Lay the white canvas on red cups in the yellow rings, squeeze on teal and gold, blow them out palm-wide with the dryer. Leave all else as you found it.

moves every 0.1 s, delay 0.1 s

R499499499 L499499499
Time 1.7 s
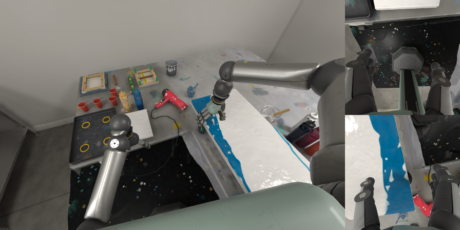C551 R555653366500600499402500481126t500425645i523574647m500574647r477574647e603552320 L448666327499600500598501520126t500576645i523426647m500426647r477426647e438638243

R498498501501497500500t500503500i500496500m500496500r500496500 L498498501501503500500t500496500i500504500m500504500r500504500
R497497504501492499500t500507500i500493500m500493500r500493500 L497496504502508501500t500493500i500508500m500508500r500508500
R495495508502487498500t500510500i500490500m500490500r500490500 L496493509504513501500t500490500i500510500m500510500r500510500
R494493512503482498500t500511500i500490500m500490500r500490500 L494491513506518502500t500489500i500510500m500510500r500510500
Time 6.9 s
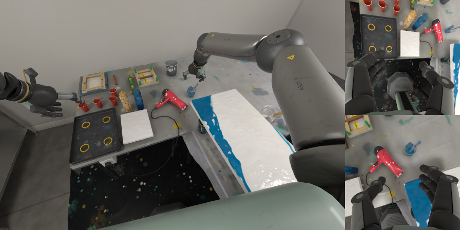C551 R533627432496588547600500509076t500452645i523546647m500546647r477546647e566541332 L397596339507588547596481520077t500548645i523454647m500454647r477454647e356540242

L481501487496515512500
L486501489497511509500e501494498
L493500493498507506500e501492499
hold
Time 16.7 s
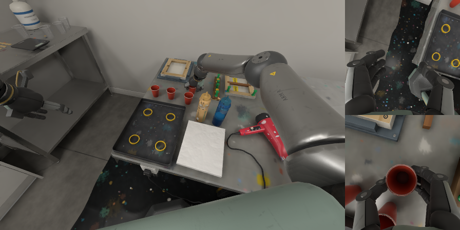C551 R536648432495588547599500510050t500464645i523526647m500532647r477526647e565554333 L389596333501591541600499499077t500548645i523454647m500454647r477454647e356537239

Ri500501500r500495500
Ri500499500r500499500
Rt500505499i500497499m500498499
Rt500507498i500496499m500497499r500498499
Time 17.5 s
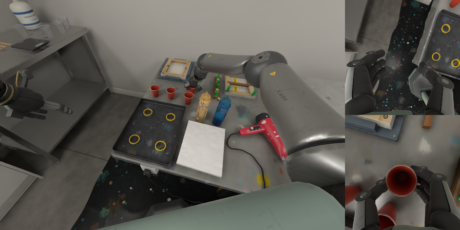C551 R536648432495588546599500510048t500466645i523524647m500531646r477523647e565554333 L389596333501591541600499499077t500548645i523454647m500454647r477454647e356537239

R500487499
R499473498
R493461495 L501499499
R486459489
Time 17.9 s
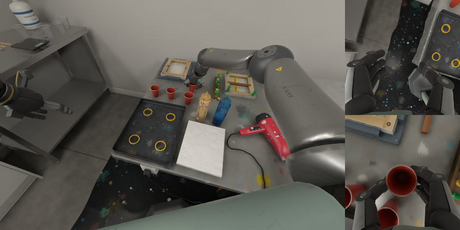C551 R535641431495588547600500510047t500466645i523524647m500531647r477522647e566550333 L389596333501591541600499499077t500548645i523454647m500454647r477454647e356537239

R476462483
R468468478
R465474473
R466477470
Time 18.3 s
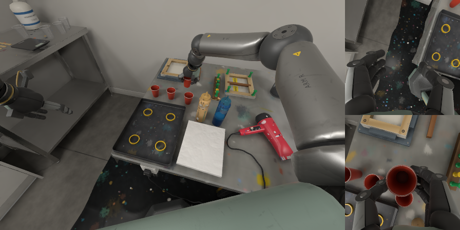C551 R523626424495588547599500510047t500466645i523524647m500531647r477522647e567539332 L389596333501591541600499499077t500548645i523454647m500454647r477454647e356537239

R469482465
R471487460
R476492456
R480497454500499501500
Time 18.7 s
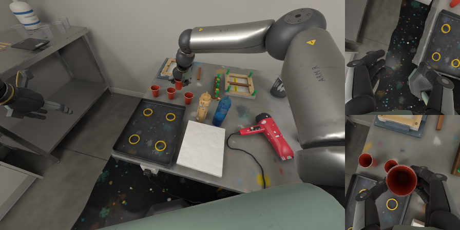C551 R510619408496588547600499510047t500466645i523524647m500531647r477522647e567531331 L389596333501591541600499499077t500548645i523454647m500454647r477454647e356537239

R486504451
R491509451
R497515452e503500500
R501520454
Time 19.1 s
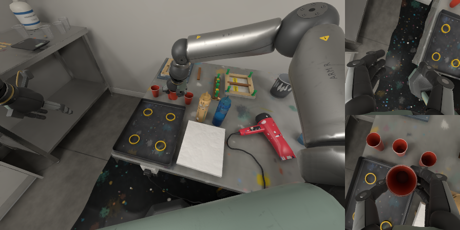C551 R504622388495588547599500511047t500466645i523524647m500531647r477522647e570529330 L389596333501591541600499499077t500548645i523454647m500454647r477454647e356537239

R506523455
R509524458
R508519466
R506515474
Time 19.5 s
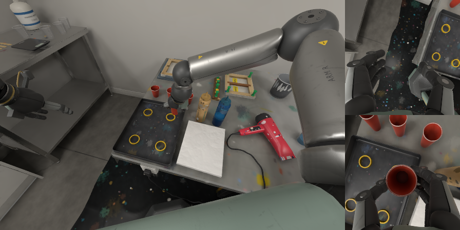C551 R506632369495588547599500511047t500466645i523524647m500531647r477522647e573531330 L389597333501591541600499499077t500548645i523454647m500454647r477454647e356537239

R503507486
hold
hold
hold
hold
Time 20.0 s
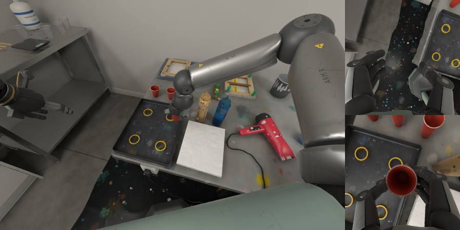C551 R507635364495588547599500511047t500466645i523524647m500531647r477522647e573533330 L389597333501591541600499499077t500548645i523454647m500454647r477454647e356537239

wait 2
R495503508
R489507517
R486509521
R486509521
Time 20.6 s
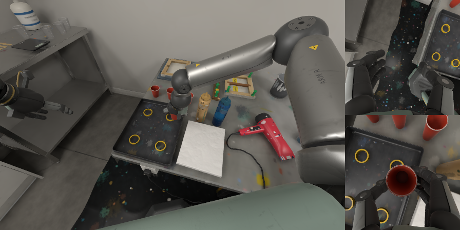C551 R504637368495588547599500511047t500466645i523524647m500531647r477522647e570535331 L389597333501591541600499499077t500548645i523454647m500454647r477454647e356537239

R490511515
R495513509e490507502
R499515503
R500514500
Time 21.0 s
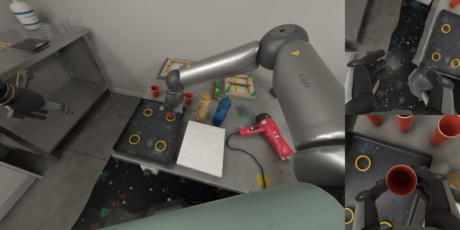C551 R500642375495588547599500511047t500466645i523524647m500531647r477522647e565539332 L390597333501591541600499499077t500548645i523454647m500454647r477454647e356537239

R501512499
R501509499t500504500
R501505499t500501500i500499500m500499500r500499500
Rt500499500i500501500m500501500r500501500
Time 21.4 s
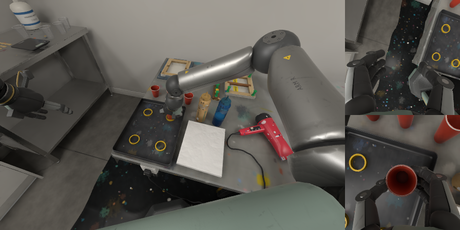C551 R499648376495588547599500511047t500466645i523524647m500531647r477522647e563542333 L390597333501591541600499499077t500548645i523454647m500454647r477454647e356537239

hold
Rt500499500i500501500m500501500r500502500
Rt500499500i500502500m500502500
Rt500497500i500503500m500503500r500503500
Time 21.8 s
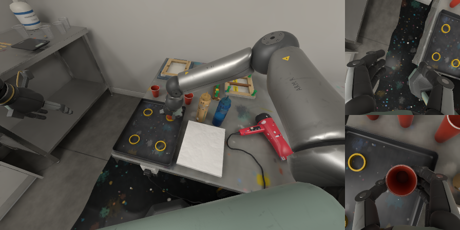C551 R499648376495588547599500511050t500464645i523526647m500532647r477524647e563542333 L390597333501591541600499499077t500548645i523454647m500454647r477454647e356537239

Rt500493500i500509500m500507500r500508500
Rt500490500i500514500m500509500r500515500
Rt500493500m500507500r500514500
Rt500496500r500510500
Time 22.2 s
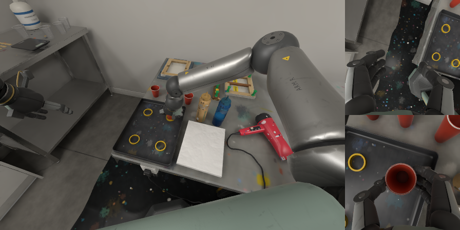C551 R499648376495588547599500511061t500459645i523533647m500537647r477531647e563542333 L390597333501591541600499499077t500548645i523454647m500454647r477454647e356537239

Rt500499500m500501500
Rt500501500
hold
hold
R501488499t500497500i500504500m500504500r500505500
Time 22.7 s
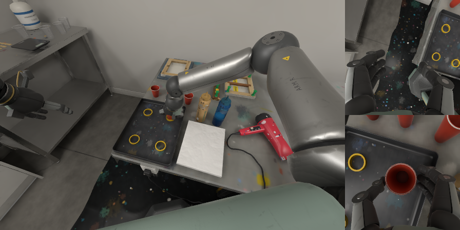C551 R499648376495588547599500511067t500456645i523540647m500541647r477540647e563542333 L390597333501591541600499499077t500548645i523454647m500454647r477454647e356537239

R501475500500501500500t500499500i500503500m500502500r500503500
R505465504499502500500t500496500i500505500m500505500r500505500
R511464511497503500500
R522473525495507501500
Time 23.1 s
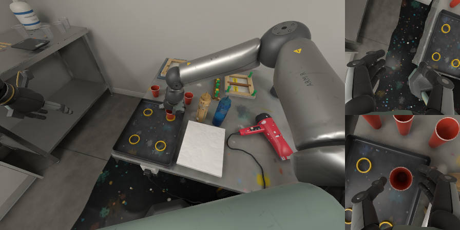C551 R501637377496589546600500509072t500454645i523544647m500544647r477544647e565537332 L390597333501591541600499499077t500548645i523454647m500454647r477454647e356537239

R531487536493512501500
R537493543491514501500
R537495543491513501500
R535496539492512500500
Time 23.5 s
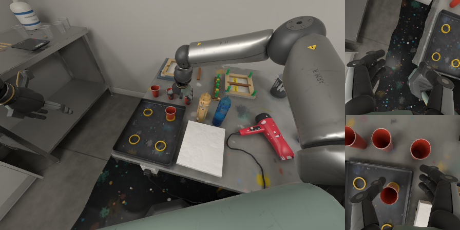C551 R514631393501593535600502491076t500453645i523546647m500546647r477546647e570535331 L389597333501591541600499499077t500548645i523454647m500454647r477454647e356537239

R531496534494512499500
R525496528495510500500
R518497520497507500500
R510498510499503500500
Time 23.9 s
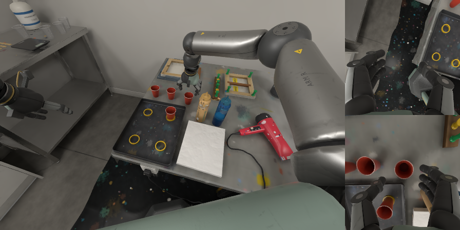C551 R526629407506596526597501475076t500453645i523546647m500546647r477546647e566537332 L389597333501591541600499499077t500548645i523454647m500454647r477454647e356537239

hold
hold
hold
hold
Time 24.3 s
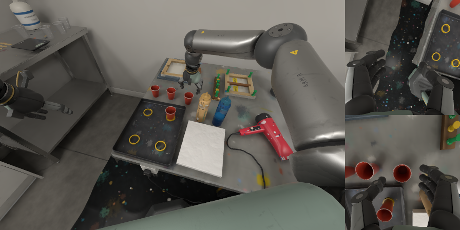C551 R527629408506597525597500474076t500453645i523546647m500546647r477546647e564538332 L389597333501591541600499499077t500548645i523454647m500454647r477454647e356537239

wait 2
R500510499
R499521499
R499526500
R500525500
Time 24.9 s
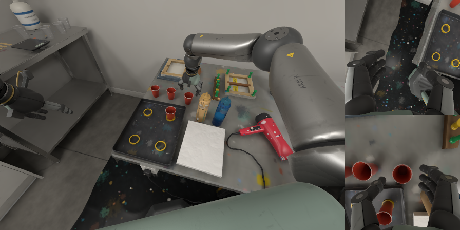C551 R527634408506597525597500474076t500453645i523546647m500546647r477546647e563541333 L389597333501591541600499499077t500548645i523454647m500454647r477454647e356537239

R500523499500500500500
R501521498t500502500i500498500m500498500r500499500
R501518499t500505500i500495500m500495500r500495500
R501514499
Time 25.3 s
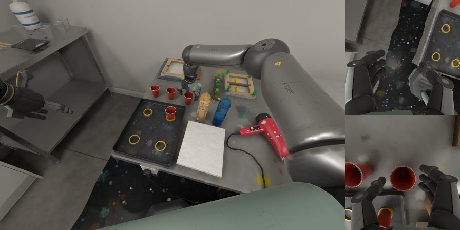C551 R526644408507597525597500474076t500453645i523546647m500546647r477546647e561547334 L389597333501591541600499499077t500548645i523454647m500454647r477454647e356537239

R501507499t500501500i500500499m500500499r500500499
R501502499t500504500i500498500m500498500r500499500
Rt500501500r500499500
Rt500502500
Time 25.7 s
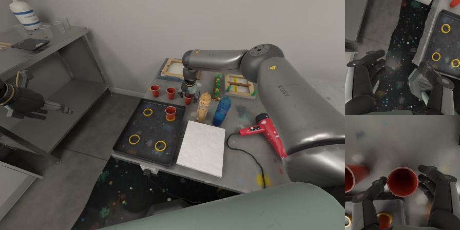C551 R526649409507597525597500474068t500457645i523542646m500542646r477543647e560550334 L389597333501591541600499499077t500548645i523454647m500454647r477454647e356537239

Rt500505500i500497500m500497500r500496500
Rt500503500r500497500
Rt500505500i500495500m500495500r500495500
Rt500505500i500495500m500495500r500495500
Rt500505500i500495500m500495500r500495500
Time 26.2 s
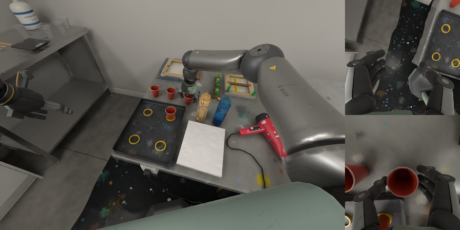C551 R526649409507597525597500474061t500460645i523539647m500539647r477539647e560550334 L389597333501591541600499499077t500548645i523454647m500454647r477454647e356537239

Rt500505500i500495500m500495500r500495500
Rt500505500i500495500m500495500r500495500
Rt500505500i500495500m500495500r500495500
Rt500501500i500495500m500499500r500495500
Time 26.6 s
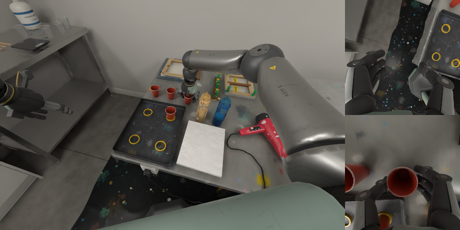C551 R526649409507597525597500474050t500465645i523533647m500533647r477533647e560550334 L389597333501591541600499499077t500548645i523454647m500454647r477454647e356537239

Rt500499500i500495500r500495500
Rt500499500i500495500r500495500
Ri500495500r500495500
Ri500495500r500495500
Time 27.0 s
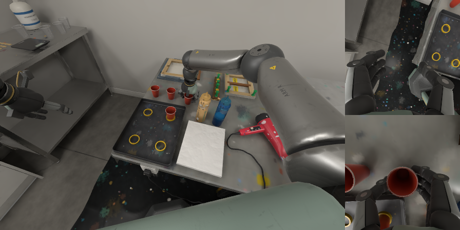C551 R526649409507597525597500474050t500465645i523527647m500533647r477528647e560550334 L389597333501591541600499499077t500548645i523454647m500454647r477454647e356537239

Ri500495500r500495500
Ri500499500r500495500
Rr500495500
Rr500495500
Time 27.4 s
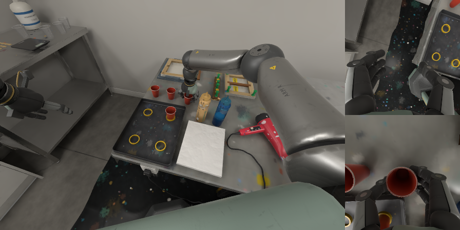C551 R526649409507597525597500474051t500465645i523524647m500533647r477522647e560550334 L389597333501591541600499499077t500548645i523454647m500454647r477454647e356537239

Rt500503499i500497499r500499499
Rt500507499i500496499m500497500r500498499
hold
hold
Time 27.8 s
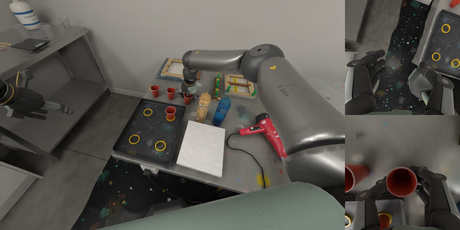C551 R526649409507597525597500474050t500465645i523524647m500532647r477521647e560550334 L389597333501591541600499499077t500548645i523454647m500454647r477454647e356537239

R501485499i500496499m500497499r500497499
R500470497
R496459488
R492458476
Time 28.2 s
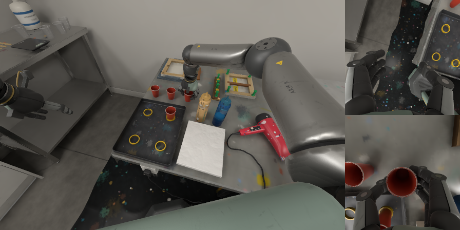C551 R526640407507597525597500474048t500466645i523523647m500531646r477520646e562546333 L389597333501591541600499499077t500548645i523454647m500454647r477454647e356537239

R487463465e513471494
R484470457
R482475453
R481479452
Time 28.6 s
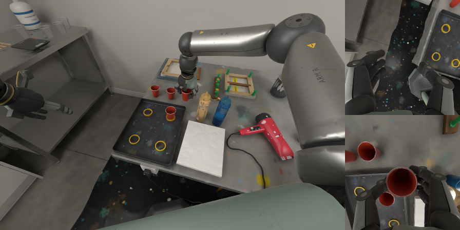C551 R520626392507596526597500474048t500466645i523523646m500531646r477520646e569533331 L389597333501591541600499499077t500548645i523454647m500454647r477454647e356537239

R479483450e499481495
R480487450e493479495
R479491448e488478494
R479496447e484479494
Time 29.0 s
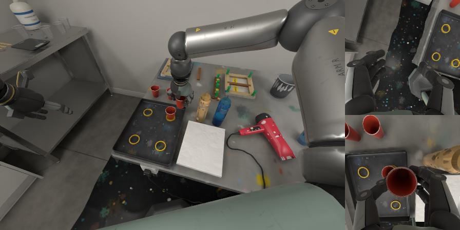C551 R511619371507596526597500474048t500466645i523523646m500531646r477520646e569525329 L389597333501591541600499499077t500548645i523454647m500454647r477454647e356537239

R479500447e483487497
R480503449499500501500e481494499
R480507449e474490497
R480510449e468492497
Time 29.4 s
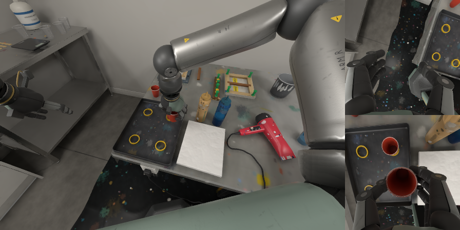C551 R501620349507596526597500474048t500466645i523523646m500531646r477520646e562518327 L390597333501591541600499499077t500548645i523454647m500454647r477454647e356537239

R480514449e466502500
R481519450e464510502
R482521453e463514502
R483522455499500501500e463515500
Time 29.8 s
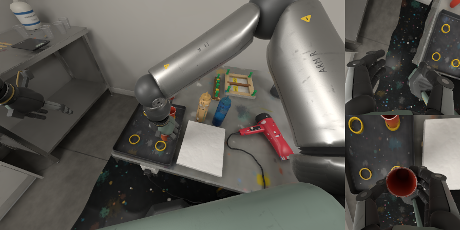C551 R492627328507596526597500474048t500466645i523523646m500531646r477520646e548518326 L390597333501591541600499499077t500548645i523454647m500454647r477454647e357537240

R486520461
R490514472499500500500
R495507485
hold
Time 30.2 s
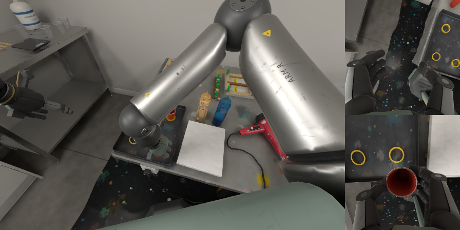C551 R486635313507597525597500474048t500466645i523523646m500531646r477520646e533523326 L390597333501591541600499499077t500548645i523454647m500454647r477454647e357537240

hold
hold
hold
hold
hold
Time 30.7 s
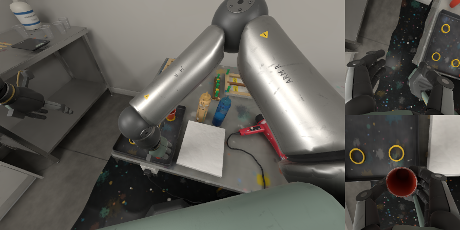C551 R486635313507597525597500474048t500466645i523523646m500531646r477520646e532524326 L390597333501591541600499499077t500548645i523454647m500454647r477454647e356537240

hold
hold
R500503511
R500506524
R500508531
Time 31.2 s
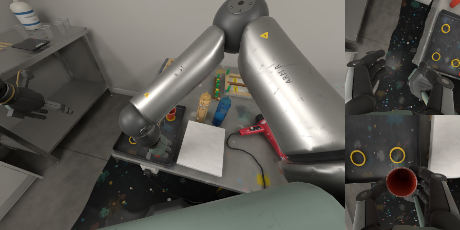C551 R486636317507597525597500474048t500466645i523523646m500531646r477520646e533524326 L390597333501591541600499499077t500548645i523454647m500454647r477454647e357537240

R500509531
R501511526
R501513518
R500515510
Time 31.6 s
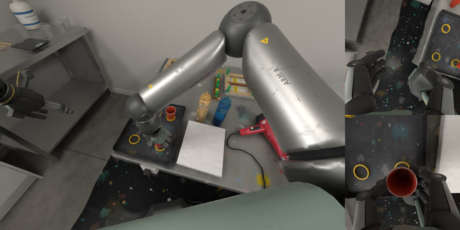C551 R486641329507597524597500474048t500466645i523523646m500531646r477520646e537528328 L390597333501591541600499499077t500548645i523454647m500454647r477454647e357537239

R500516502
R501514499
R501511499t500504499i500497500m500499500r500498500
R501505499t500501500i500499500r500499500
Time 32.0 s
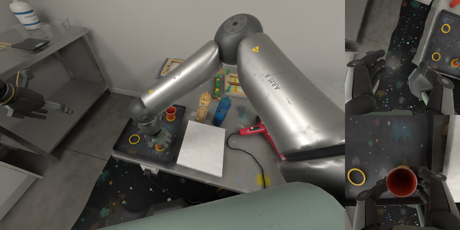C551 R486647330507597524597500474048t500466645i523523646m500531646r477520646e536533329 L390597333501591541600499499077t500548645i523454647m500454647r477454647e357537239

R501501499t500499500i500501500m500501500r500501500
hold
Rt500499500i500501500m500501500r500501500
Rt500499500i500501500m500501500r500502500
Rt500496500i500503500m500503500r500504500
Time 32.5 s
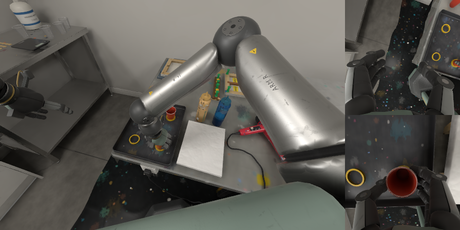C551 R486648331507597525597500474050t500465645i523524647m500533646r477522647e536534330 L390597333501591541600499499077t500548645i523454647m500454647r477454647e357537240

Rt500493500i500509500m500507500r500510500
Rt500490500i500515500m500510500r500516500
Rt500492500i500514500r500516500
Rt500496500m500504500r500511500
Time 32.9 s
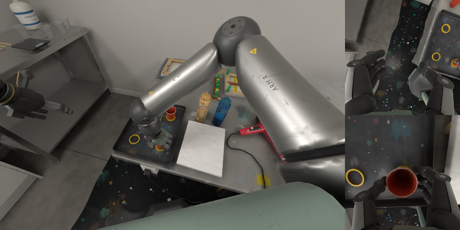C551 R486648331507597525597500474064t500458645i523534647m500540646r477533647e536534330 L390597333501591541600499499077t500548645i523454647m500454647r477454647e357537239

Rt500499500
Rt500502500m500499500
hold
hold
R501486499t500496500i500504500m500504500r500505500
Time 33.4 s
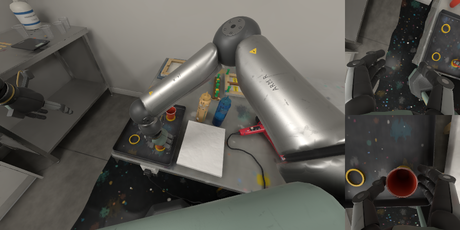C551 R486648330507597525597500474067t500457645i523541647m500542646r477541647e536534330 L390597333501591541600499499077t500548645i523454647m500454647r477454647e357537239

R502472501501500500500t500498500i500502500m500502500r500502500e505478496
R507464511502499500500t500495500i500505500m500504500r500505500
R513464522502497500500t500497500
R521477538503495500500
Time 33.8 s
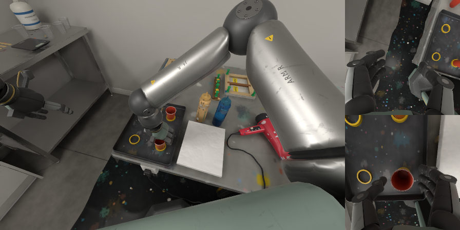C551 R487637334506596526597500475073t500454645i523544647m500544646r477544647e539527329 L390597333501591541600499499077t500548645i523454647m500454647r477454647e357537240

R527491551504494500500
R529498556504494500500m500501500
R528497557504494500500
R524496558505493500500
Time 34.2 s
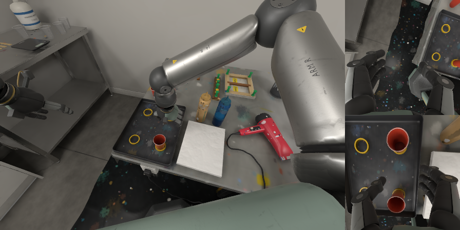C551 R498633355504595531599501484075t500453645i523546647m500546646r477546647e554523329 L390597333501591541600499499077t500548645i523454647m500454647r477454647e356537239

R519496560506493500500e521512503
R511497560506493499500e512519505
R505497562505493499500e503524507
R498497562505493499500e490519506
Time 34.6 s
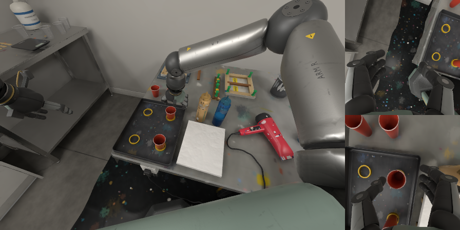C551 R504631382501592538600501495076t500453645i523546647m500546646r477546647e563527330 L389596333501591541600499499077t500548645i523454647m500454647r477454647e356537239

R493498561505494500500e480517505
R490497557505494500500e477522505
R491498552505494499500e474523504
R493499542504495500500
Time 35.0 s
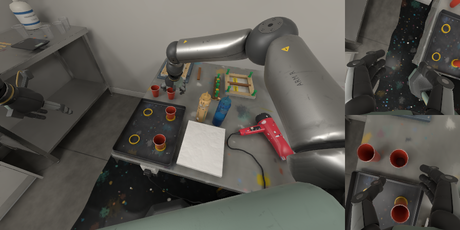C551 R502630408498590543600500504076t500453645i523546647m500546646r477546647e557535332 L389597333501591541600499499077t500548645i523454647m500454647r477454647e356537239

R494498530504497500500
R497498515
R499499503501499500500
hold
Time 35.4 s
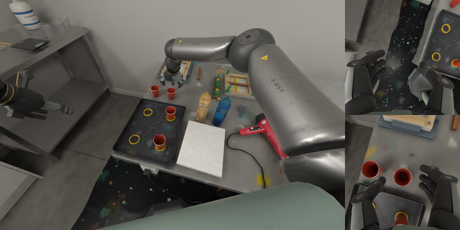C551 R500630420497588547600500508076t500453645i523546647m500546646r477546647e549541333 L390597333501591541600499499077t500548645i523454647m500454647r477454647e356537239

R501499499
hold
hold
hold
R500510499
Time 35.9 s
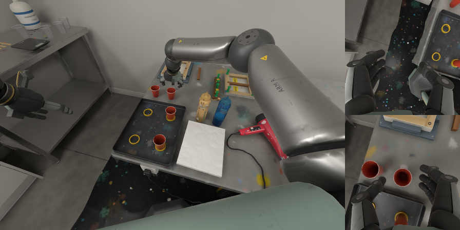C551 R500630420496588547600500509076t500453645i523546647m500546646r477546647e549541333 L390597333501591541600499499077t500548645i523454647m500454647r477454647e356537239

R500521500
R500525501
R500525500
R500523499
